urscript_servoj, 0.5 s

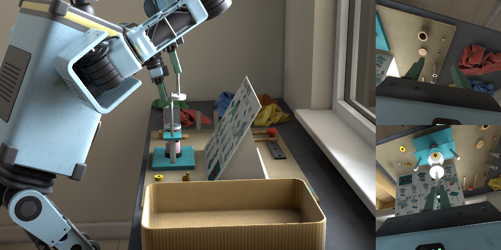R joints 148 20 -98 118 106 -89 125, 393 -62 328, 22 -13 -97, 52 86 0, 9. L joints 128 54 -111 114 -96 64 -149, 504 241 164, 22 -12 -97, 50 87 0, 67. Torso joints 417. Base. Camera -489 -1592 654, 49 82 -28, 85 -52 -3
servoj([2.5795, 0.3572, -1.7068, 2.0593, 1.8558, -1.5466, 2.1835]) # right
rq_move(234) # right
servoj([2.2300, 0.9449, -1.9433, 1.9893, -1.6735, 1.1203, -2.5995]) # left
rq_move(101) # left
set_torso([0.417])
set_base([0.000, 0.000, 0.0000])

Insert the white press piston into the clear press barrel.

servoj([2.5698, 0.3043, -1.7264, 2.1037, 1.8371, -1.4893, 2.2576]) # right
rq_move(255) # right
